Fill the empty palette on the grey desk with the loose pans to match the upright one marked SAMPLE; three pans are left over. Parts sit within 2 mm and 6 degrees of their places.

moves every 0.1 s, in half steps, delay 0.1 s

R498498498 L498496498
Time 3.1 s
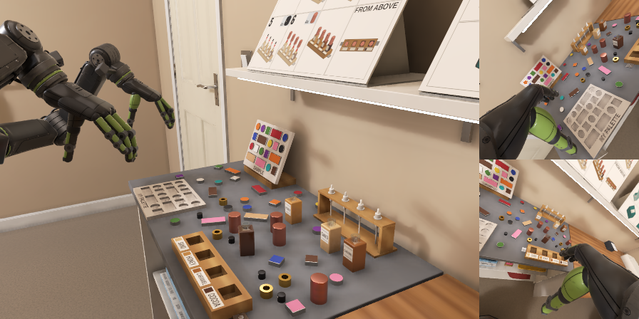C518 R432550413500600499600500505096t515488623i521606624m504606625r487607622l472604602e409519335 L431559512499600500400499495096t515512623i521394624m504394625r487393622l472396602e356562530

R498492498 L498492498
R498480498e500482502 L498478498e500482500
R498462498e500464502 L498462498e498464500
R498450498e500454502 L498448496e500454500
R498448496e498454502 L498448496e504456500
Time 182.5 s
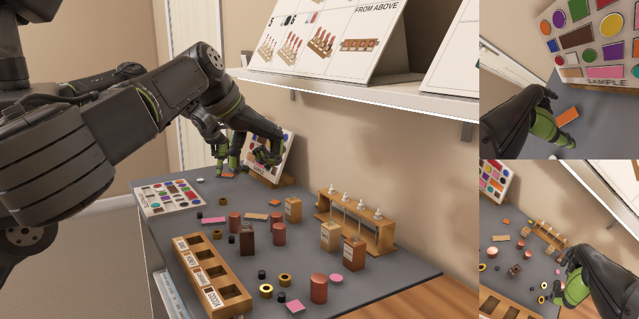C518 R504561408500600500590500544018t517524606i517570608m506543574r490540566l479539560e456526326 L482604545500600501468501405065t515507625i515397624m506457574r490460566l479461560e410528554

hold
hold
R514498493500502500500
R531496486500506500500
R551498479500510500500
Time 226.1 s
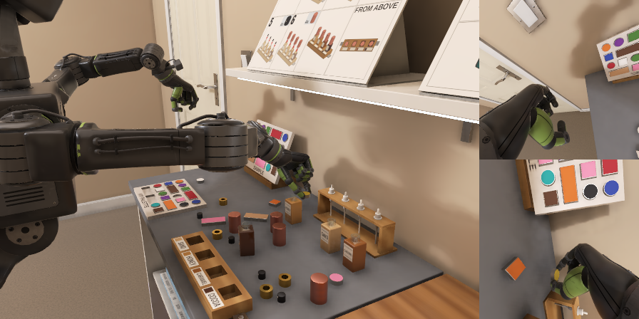C518 R538603484546583468557500582011t515529624i515565625m506545563r490543556l478541551e489545405 L449561572500600500436500423018t517476606i517430607m506457574r490460566l479461560e357522566

R405498523t502512497i502489497
R405498523t502513497i502487497
R413504521t501515496i502485496m500500499l500501500
R421510516t501516495i502484495e491516527
R443520511t501514496i502485496r500500499
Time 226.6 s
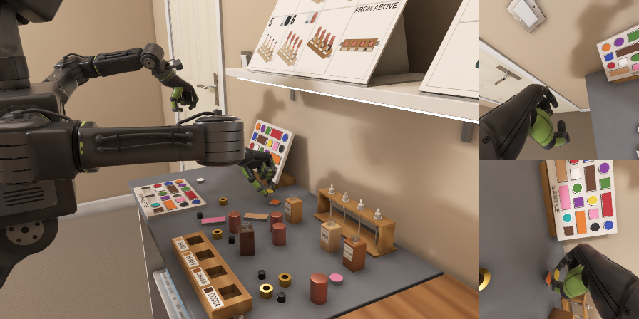C518 R512603491546583468557500582010t515530624i515565625m507545563r490543556l478542551e488545410 L448561572500600500436500423018t517476606i517430607m506457574r490460566l479461560e357522566

R462526508t501512496i502487496
R482522503t501507498i501492498
R494516498
R500512496t501508498i501493498m500500501
R500508498t501506499i501494499r500500501
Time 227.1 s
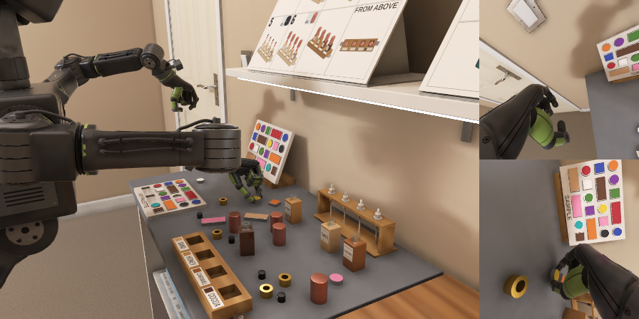C518 R505609492546583468557500582011t515529624i515565625m507545563r490543556l478542551e486549414 L449561572500600500436500423018t517476606i517430607m506457574r490460566l479461560e357522566

Rt500502500i500498500m500501500r500500501
Rt500499500i500501500m500500499r500500499
R500500498t500497500i500503500r500500499
Rt500495500i500505500
Rt500494500i500506500m500499505r500500503l501498503
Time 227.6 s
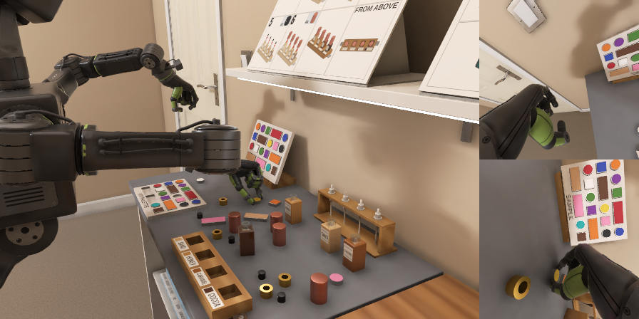C518 R505610492546583468557500582014t514527624i515567625m507545562r490543556l478542551e486550414 L448561572500600500436500423018t517476606i517430607m506457574r490460566l479461560e357522566

Rt501494500i500507500m500499508r500499504l500499503
Rt501495500m500499509r500498507l500499504
R500498496i501504500m500500506r500499504l500499502
R500492496m500500504r500501503l500500502
R500484498t501500500r500499504l501499504
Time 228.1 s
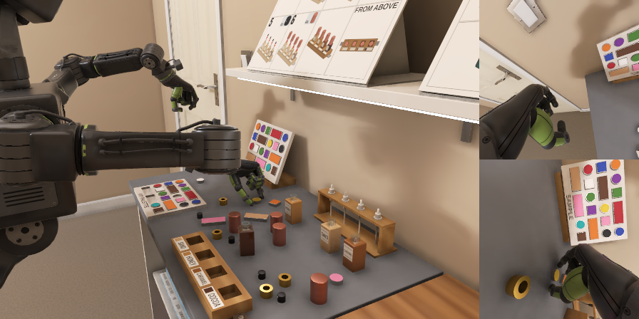C518 R505610492546583468557500582024t515520624i515574625m507543572r490541562l478540555e486550414 L449561572500600500436500423018t517476606i517430607m506457574r490460566l479461560e357522566

R500470498t500506499i500495499r500499503
R498464498t501513498i501488498m500500498r500499499l501499500
R498474498t500502500i500499500m500500501r500500501l500500501
Rt500505500i500496500m500500499r500500499l500500499
Rt500494501i499504501m500500501r500500502l500500502
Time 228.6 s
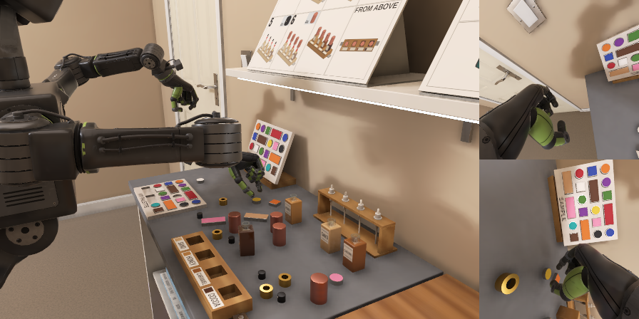C518 R505604492546583468557500582014t515527623i516569624m507543573r490540565l479539558e487547414 L448561572500600500436500423018t517476606i517430607m506457574r490460566l479461560e357522566

Rt500495501r500500501
hold
Rt499494501i499507501
Rt499486502i499517502
Rt500475501i500523501
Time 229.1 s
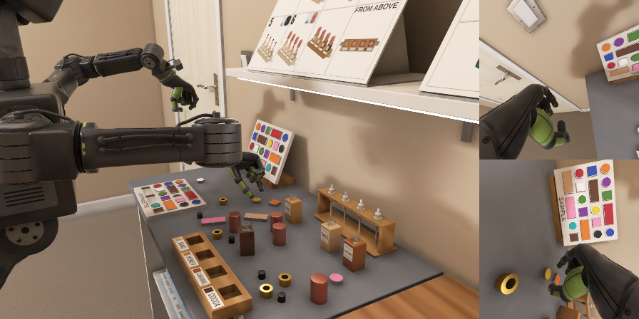C518 R505604492546583468557500582025t515520625i515575626m507543574r490540566l479539560e487547414 L449561572500600500436500423018t517476606i517430607m506457574r490460566l479461560e357522566

Rt501473498i501526497
Rt501480496
hold
hold
Ri500501500
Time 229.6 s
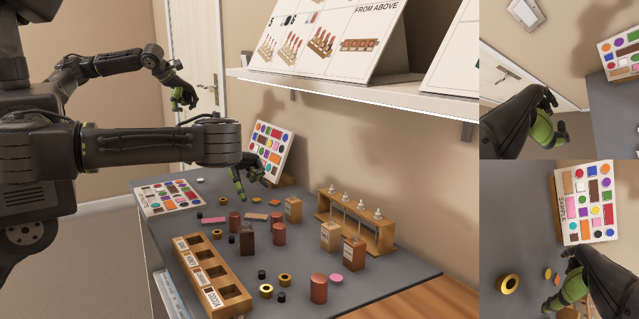C518 R505604492546583468557500582070t515489623i515605624m507543574r490540566l479539560e487547414 L449561572500600500436500423018t517476606i517430607m506457574r490460566l479461560e357522566

Ri500501500
Rt500516502i500484500
Rt500518499i500482498
Rt500515496i500485494
Rt500509492i500494493
Rt500503494i500496493
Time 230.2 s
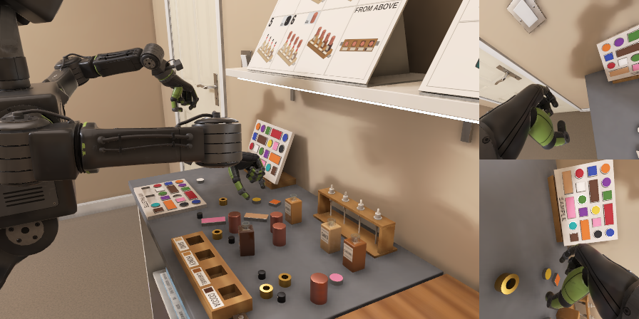C518 R505604492546583468557500582043t515506621i515586620m507543574r490540566l479539560e487547414 L449561572500600500436500423018t517476606i517430607m506457574r490460566l479461560e357522566

Rt500503495i500499497
Rt500504498i500497499r500500499l500500499
Rt499501498i499500500r499500500l501500500
Rt501510491i501489492r499500500
R500500496502500502500t501510491r500500501
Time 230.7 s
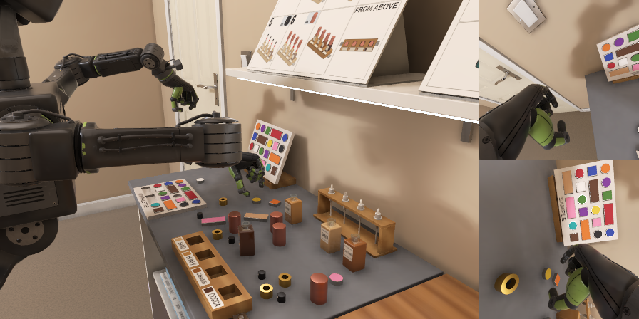C518 R505604492546583468557500582036t515512615i515582616m507543574r490540566l479539559e487547414 L449561572500600500436500423018t517476606i517430607m506457574r490460566l479461560e357522566

R500502496504500506500t501509494i501491494
R502502496509500510500t500501498i500499498r501500500
R502500496511500515500t500503499i500497499m500500499r500500498l500500499
R502500494515500521500t500501500i500499500m500500501r500500499l499500500
R502502494517500525500t501502500
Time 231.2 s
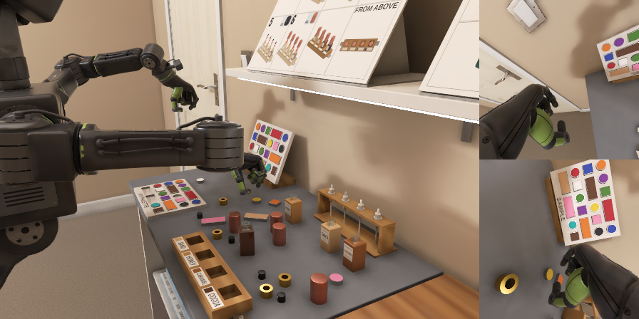C518 R505605492538589473557500582020t516522606i517571607m507543573r490540565l479539559e487548410 L449561572500600500436500423018t517476606i517430607m506457574r490460566l479461560e357522566

R504502492519500525500t500502500i500498500m499500500
R504504492519500525500t500499500i500500501m499500500r500500501l501500500
R504504494520500527500t500502499i500497499m500500499r500500499l501500499
R504502494517502525500t501500500i500501500m500501500r500500501l501500500
R504502494517502523500
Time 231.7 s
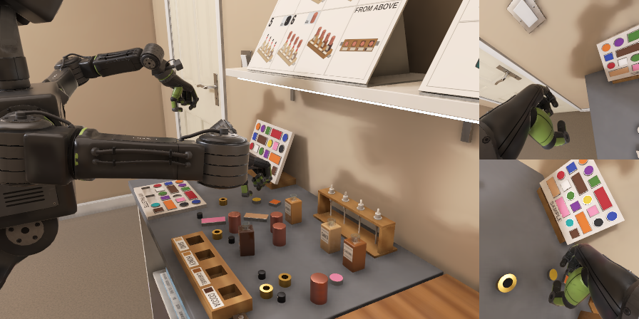C518 R505607491515598489557500582017t517524606i517569607m506543574r490540565l479539559e489551400 L449561572500600500436500423018t517476606i517430607m506457574r490460566l479461560e357522566

R504502494515500519500t500499501m500500501r500500501
R502502494511500515500
R500504496509500512500
R500506498
R500506498502500502500
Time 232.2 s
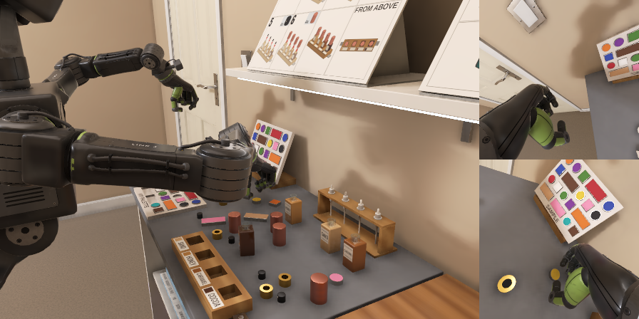C518 R505608491501600499558500582018t517524607i517570607m506543575r490540566l479539560e489554394 L449561572500600500436500423018t517476606i517430607m506457574r490460566l479461560e357522566

hold
hold
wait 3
R504508500500500502500
R506518502
R504518500
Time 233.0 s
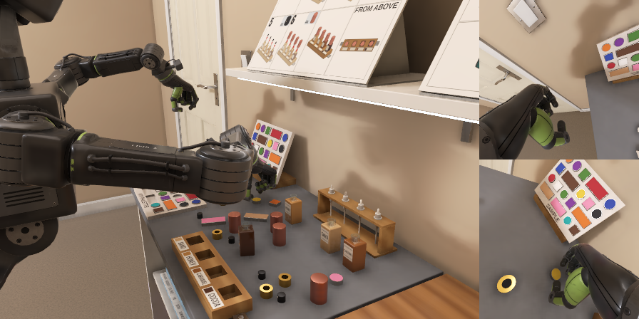C518 R506610491499600500558500582018t517524607i517570607m506543575r490540566l479539560e489555394 L448561572500600500436500423018t517476606i517430607m506457574r490460566l479461560e357522566

R500512498
R500506498
hold
hold
Rt501506500i501494500
Rt500507500i500497500
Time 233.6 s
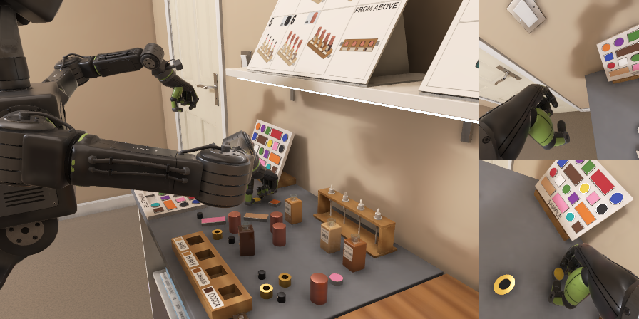C518 R506613492499600500558500582018t517524607i517570607m506543575r490540566l479539560e489557394 L449561572500600500436500423018t517476606i517430607m506457574r490460566l479461560e357522566

Rt500503499i500497499m500500498r500500498l500500499
Rt500504500i500495500m500500499r500500499l499500500
Rt500498499i500498499
Rt500500499i500496499m500500498r500500498l500500498
Rt500503498i501495498m500500497r500500497
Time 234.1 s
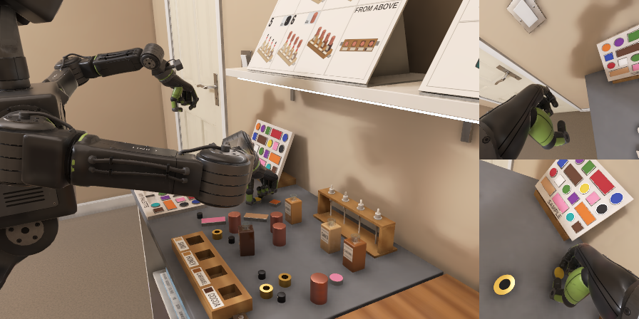C518 R506613492499600500558500582011t517529607i517565608m506543573r490540565l478539559e489557394 L449561572500600500436500423018t517476606i517430607m506457574r490460566l479461560e357522566

R500492498m500500497l501501497
R500484498t501505498i501495498m500500497r500500497l501501497
R500472498t501506498i501493498m500500497r500500497
R498468498m500500497l500501498
R498476498m500500497r500500497l500500498
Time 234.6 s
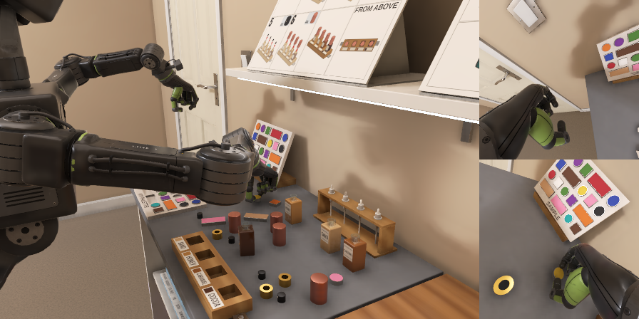C518 R506610492499600500558500582011t518528606i518565608m506543569r490540561l479540555e489555394 L449561572500600500436500423018t517476606i517430607m506457574r490460566l479461560e357522566

hold
Rm500500497r500501498l500501498
hold
R498496498
R490484499500500502500m500501499r499501499l500501499
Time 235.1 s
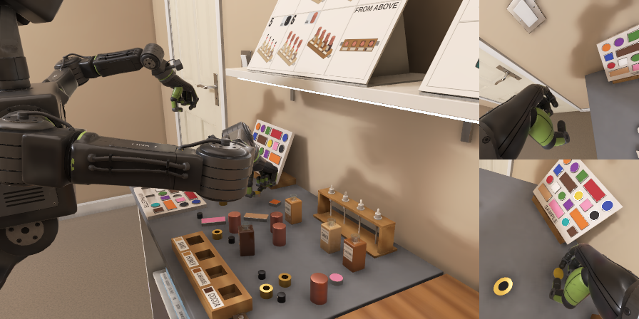C518 R506608492499600500558500582011t518528607i518564608m506543564r490541558l478541552e489554394 L449561572500600500436500423018t517476606i517430607m506457574r490460566l479461560e357522566

R478472501500500504500
R452468507500500506500
R427470512500500506500m500501499r500501499
R409476513500500508500
R399484516501500510500
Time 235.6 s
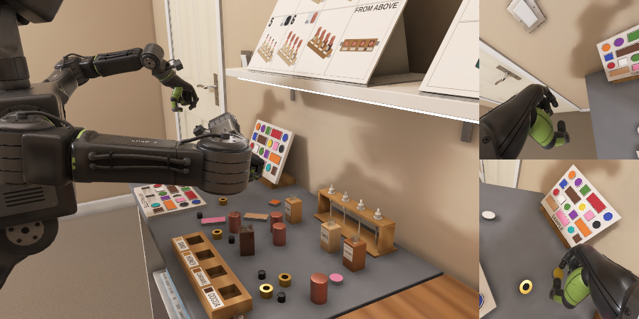C518 R496602493495600500558503582011t518528607i518564608m506545563r490542557l478542551e490551396 L449561572500600500436500423018t517476606i517430607m506457574r490460566l479461560e357522566

R395490516501500510500
R397496516500500508500
R397500516500500508500e490518543
R397506516501498510500
R405514513501498510500
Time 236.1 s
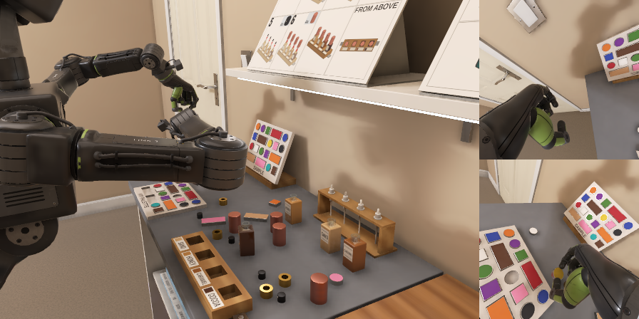C518 R466600498487599501558507581011t518528607i518564608m506545562r490542556l478542551e488553404 L448561572500600500436500423018t517476606i517430607m506457574r490460566l479461560e357522566

R414520511500500508500
R432524510500500506500
R450524507500500504500
R474520501
R490514499
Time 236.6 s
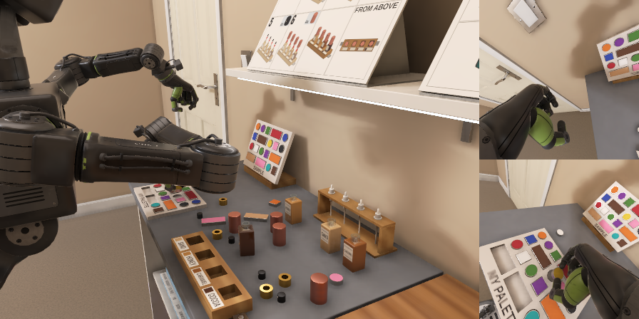C518 R447606501481598501557510582011t518528607i518564608m506545562r490542556l478542551e484559414 L448561572500600500436500423018t517476606i517430607m506457574r490460566l479461560e357522566

R498508498
hold
hold
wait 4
R500502498500500502500
R500506500
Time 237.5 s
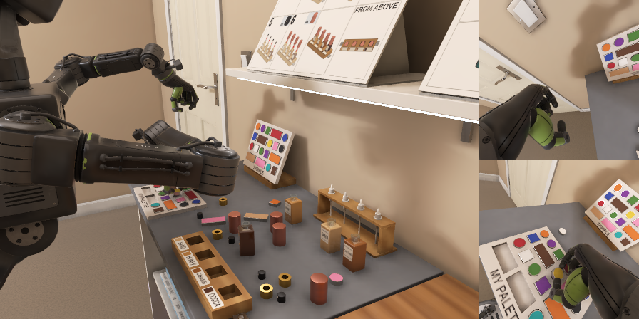C518 R447608501481598501557510582011t518528607i518564608m506545562r490542556l478542551e484560414 L449561572500600500436500423018t517476606i517430607m506457574r490460566l479461560e357522566

R500506500
R500506498
R504504498
R506500498
R504498498
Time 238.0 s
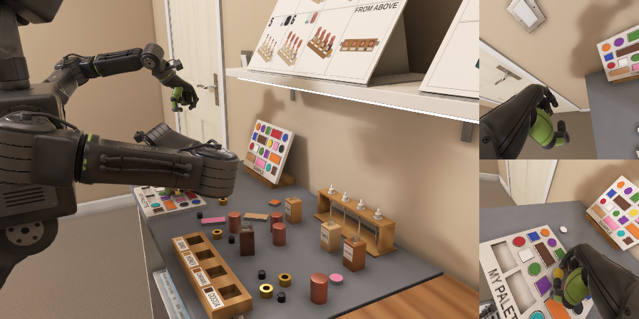C518 R447610501480598501557511582011t518528607i518564608m506545562r490542556l478542551e484561414 L449561572500600500436500423018t517476606i517430607m506457574r490460566l479461560e357522566

R500498498502500498500
R498500498500500492500
R496500498497500484500
R496498498497500480500
R496498498497500480500
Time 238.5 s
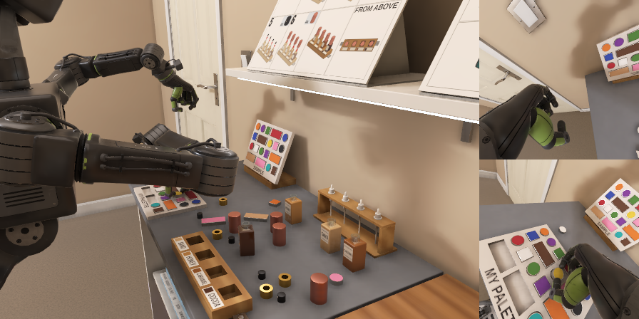C518 R448610501486599500557508582011t518528607i518564608m506545562r490542556l478542551e483560416 L449561572500600500436500423018t517476606i517430607m506457574r490460566l479461560e357522566

R496498498499500488500
hold
R500498498500500498500
hold
hold
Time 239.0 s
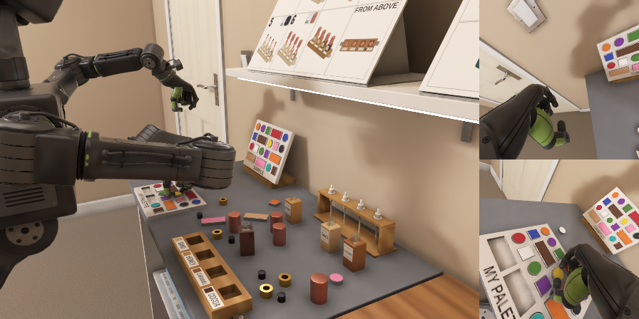C518 R448611501495600499558504582011t518528607i518564608m506545562r490542556l478542551e483559419 L448561572500600500436500423018t517476606i517430607m506457574r490460566l479461560e357522566

hold
Rt500503499i501497499
Rt500499500i500499500
Rt500498500i500502500
Rt500497500
Rt500499500i500503500m500500501r500500501l500500501
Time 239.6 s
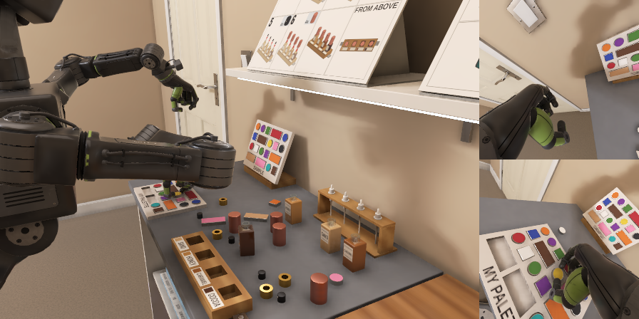C518 R448611502496600499558504582013t518527607i518564608m506545562r490542556l478542551e482559419 L449561572500600500436500423018t517476606i517430607m506457574r490460566l479461560e357522566

Rm500499505r500500503l500498503
R500494496m500498507r500499503l501497505
R500486496m500498508r500498507l500499504
R504474492t499498499i499503499m500500506l500500502
R509464481m500500504r500500504l500500502
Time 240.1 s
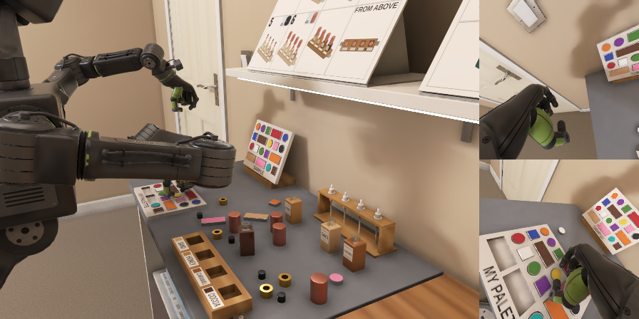C518 R448609501495600499558504582014t518526607i518567608m506543570r490541561l478540556e483558419 L449561572500600500436500423018t517476606i517430607m506457574r490460566l479461560e357522566

R522458461r500500502
R536456436500502500500m500500501r500500502
R546456419l501500501
R549456413500502500500e523480403
R549458413500502498500l500500501
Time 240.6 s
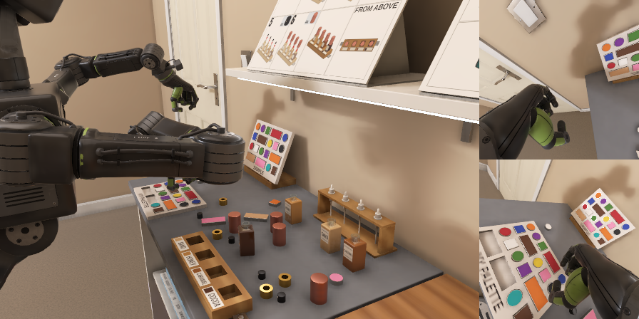C518 R454600491496600499558503581018t517524606i517570607m506543574r490540566l478540558e488551406 L449561572500600500436500423018t517476606i517430607m506457574r490460566l479461560e357522566

R549460415500502498500
R549460417500502498500l500499501
R549460415500502500500
R549458415500502500500
R549458415500502500500
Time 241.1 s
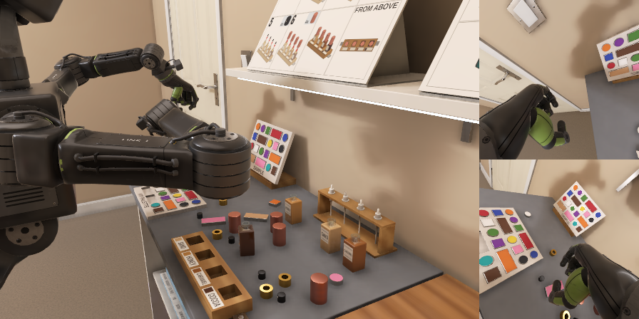C518 R469589467497600500560502580018t517524606i517570607m506543574r490540566l478539559e489545377 L449561572500600500436500423018t517476606i517430607m506457574r490460566l479461560e357522566

R549460415500502498500
R549460413500502498500
R549458415
R549458415498504500500
R549460415
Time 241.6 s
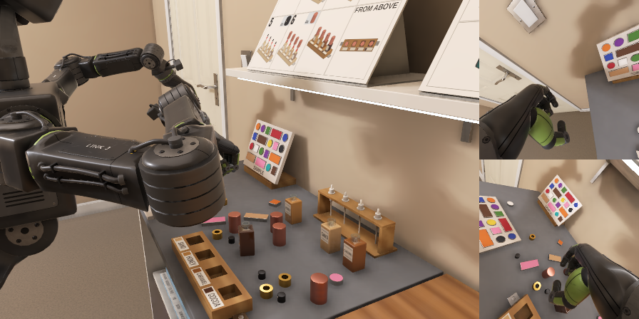C518 R481579447498600500561501579018t517524606i517570607m506543574r490540566l478539559e480540349 L449561572500600500436500423018t517476606i517430607m506457574r490460566l479461560e357522566

R549460415500502498500
R549460415500502498500
R549460415
R546460419500502500500
R542464426
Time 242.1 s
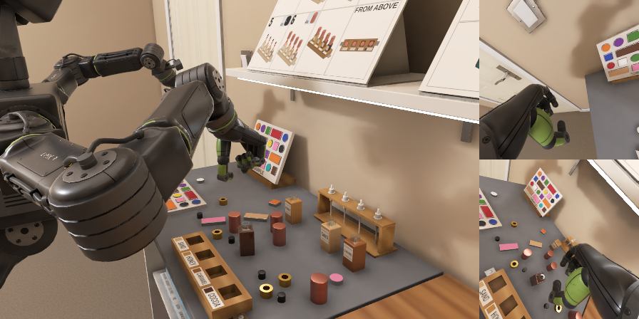C518 R496568422499600500563501577018t517524606i517570607m506543574r490540566l478539559e465539331 L449561571500600500436500423018t517476606i517430607m506457574r490460566l479461560e357522566

R535470440500502498500
R526478456
R515488473
hold
R500498498
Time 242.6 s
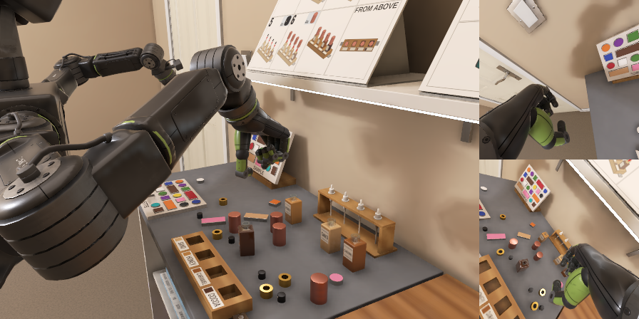C518 R505561408500600500564500577018t517524606i517570607m506543574r490540566l478539559e457538325 L449561571500600500436500423018t517476606i517430607m506457574r490460566l479461560e357522566

hold
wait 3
R498498502
hold
hold
hold
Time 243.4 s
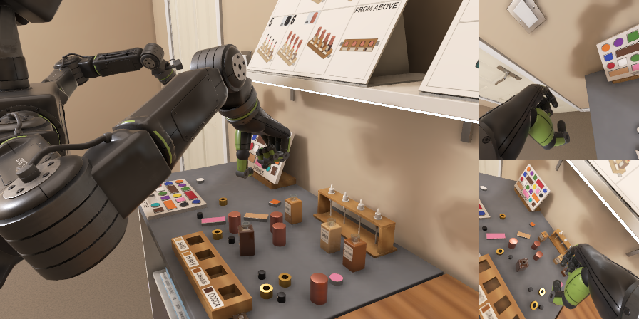C518 R505561408500600500564500577018t517524606i517570607m506543574r490540566l478539559e458538325 L449561571500600500436500423018t517476606i517430607m506457574r490460566l479461560e357522566

B500498505
B499494519
R500500498 B499488537
B499484551
B499482556
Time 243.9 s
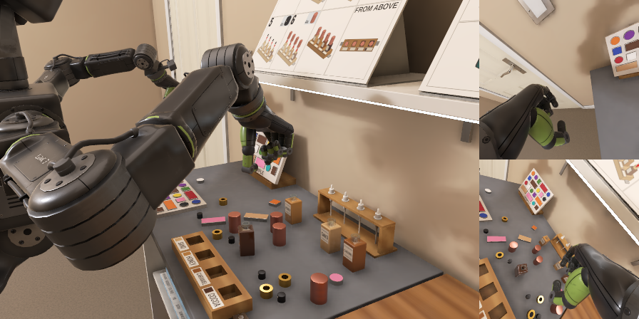C518 R507561415500600500558500581018t517524606i517570607m506543574r490540566l478539559e464538327 L439561574500600500442500419018t517476606i517430607m506457574r490460566l479461560e351522562

B499483552
R500498500 B500487539
B500493521
hold
hold
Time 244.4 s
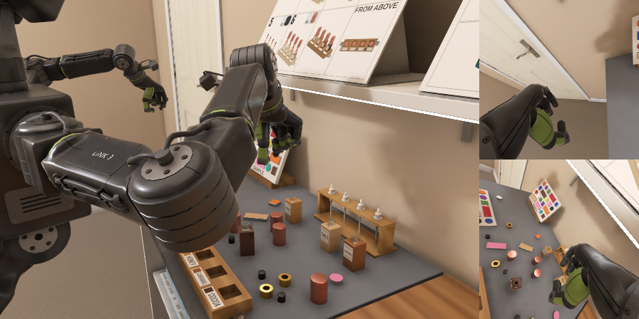C518 R512561426499600500546500589018t517524606i517570607m506543574r490540566l478539559e484538335 L422560574500600500454500411018t517476606i517430607m506457574r490460566l479461560e334522549

hold
hold
hold
hold
hold
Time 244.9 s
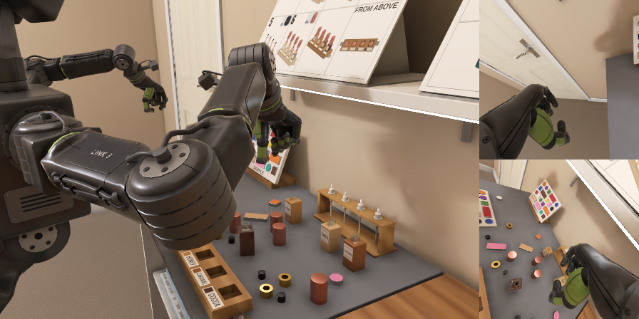C518 R512561426500600500547500588018t517524606i517570607m506543574r490540566l478539559e483538335 L422561574500600500454500411018t517476606i517430607m506457574r490460566l479461560e334522549

hold
R498502504
R497510510
R495522520500498500500
R496534530500496500500
R494550544500492500500
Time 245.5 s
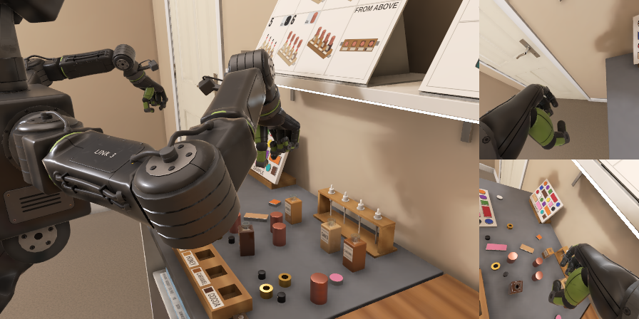C518 R511564430500600500546500589018t517524606i517570607m506543574r490540566l478539559e484539336 L422561574500600500454500411018t517476606i517430607m506457574r490460566l479461560e334522549

R491562555500490500500
R489568561500490500500
R489568561500490498500
R489570561502490498500
R491568561502490500500
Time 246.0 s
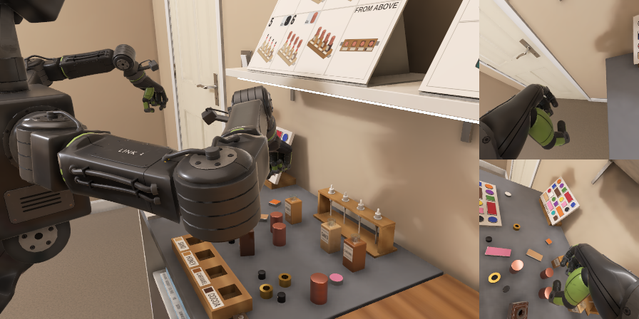C518 R509582445500600500538500593018t517524606i517570607m506543574r490540566l478539559e491543346 L422561574500600500454500411018t517476606i517430607m506457574r490460566l479461560e334522549

R491568559500490500500
R491568559500490498500
R491564555502490498500e519522551
R491558549502490500500
R494548534
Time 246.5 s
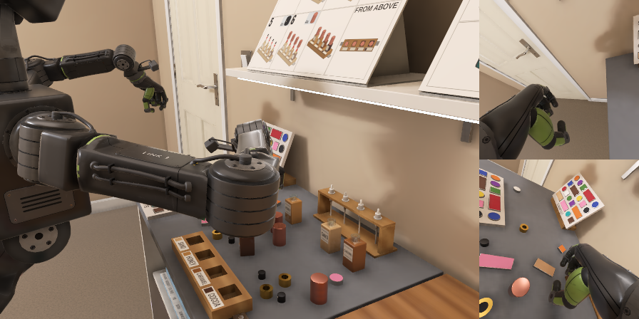C518 R507600461500600500529500596018t517524606i517570607m506543574r490540566l478539559e498550360 L422561574500600500454500411018t517476606i517430607m506457574r490460566l479461560e334522549

R495540520502496500500
R498526508
R498516500
R500506498
hold
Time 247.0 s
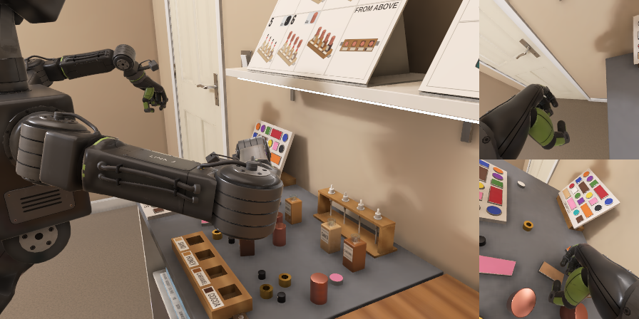C518 R506608465499600501526500597018t517524606i517570607m506543574r490540566l478539559e499554365 L422561574500600500454500411018t517476606i517430607m506457574r490460566l479461560e334522549

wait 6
R500498496
hold
hold
hold
R494510504498500498500
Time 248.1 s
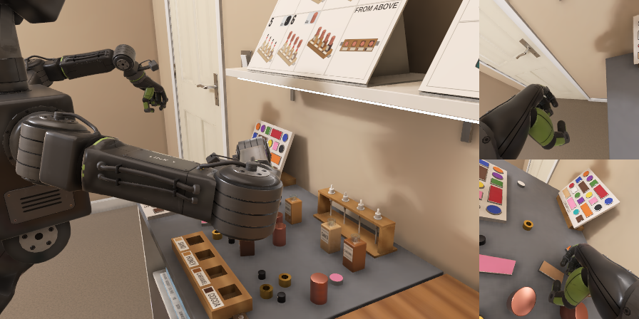C518 R506609465499600501526499597018t517524606i517570607m506543574r490540566l478539559e499554364 L422561574500600500454500411018t517476606i517430607m506457574r490460566l479461560e334522549

R488520509
R490520507
R496512500
R500506498
hold
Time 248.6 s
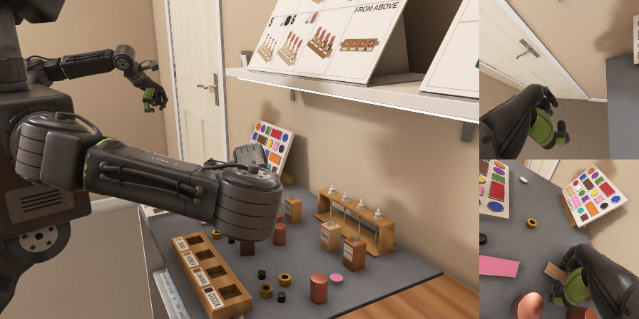C518 R505613466500600500526500597018t517524606i517570607m506543574r490540566l478539559e499556366 L422561574500600500454500411018t517476606i517430607m506457574r490460566l479461560e334522549

hold
Rt501506500i501495500
Rt500507500i500497500
Rt500503499i500498499m500500499r500500499l501500499
Rt500504500i500496500m500500501r500499500l501500500
